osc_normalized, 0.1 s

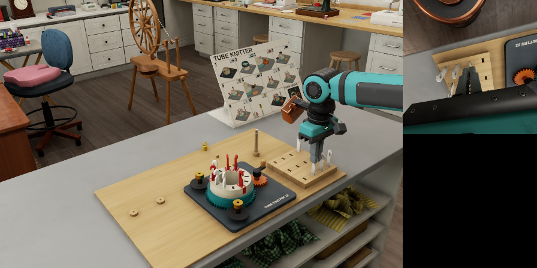R 454 16 90, 0 0 -100, 6 100 0, 4. Camera -82 839 674, 71 -54 -46, -63 -78 -5

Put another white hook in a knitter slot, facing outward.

[0.005, 0.014, 0.113, 0.001, 0.001, -0.007, 1.00]
